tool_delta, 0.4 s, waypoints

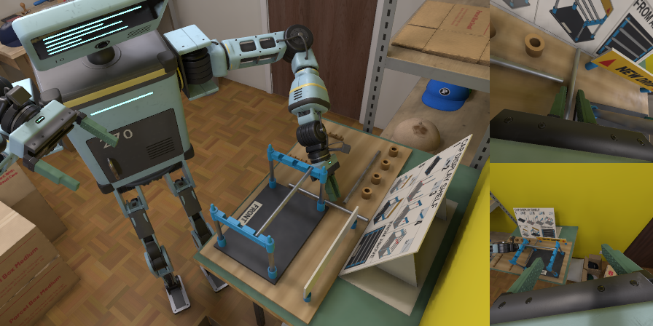R -321 427 467, 78 57 -27, -30 -5 -95, 110. L 192 892 729, 30 76 -58, -57 -34 -75, 20. Base. Camera 937, -7 70 71, 99 10 0

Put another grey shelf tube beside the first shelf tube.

R500500500 L489501513501500500500 B500500500
